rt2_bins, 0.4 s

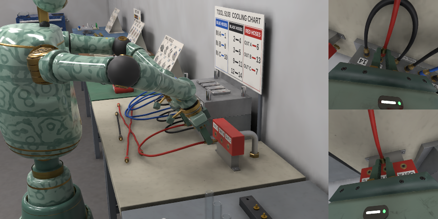R 580 -316 90, 43 -2 -90, 1 100 -1, 14. L 586 -52 61, 42 -17 -89, 0 98 -19, 14. Base. Camera 129 -1578 656, 22 92 -32, 97 -24 -4

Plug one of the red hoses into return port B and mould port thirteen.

0 139 126 129 128 128 130 254 136 128 130 128 128 128 255 128 128 128
